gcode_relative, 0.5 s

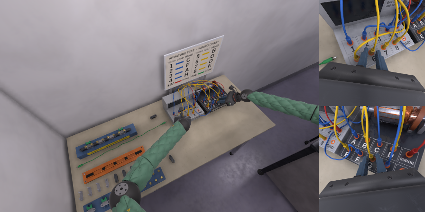R 833 -593 875, 62 34 -71, 48 -88 0, 22. L 869 -269 873, 53 -47 -70, -66 -75 0, 22. Base. Camera 439 153 1867, 50 -27 -82, -53 -85 -4

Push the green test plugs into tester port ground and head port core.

T1 G91 G1 X-16.5 Y-9.2 Z23.6
T2 G91 G1 X-15.0 Y13.4 Z26.5 A0.7 B0.8 C-0.5 S22.4
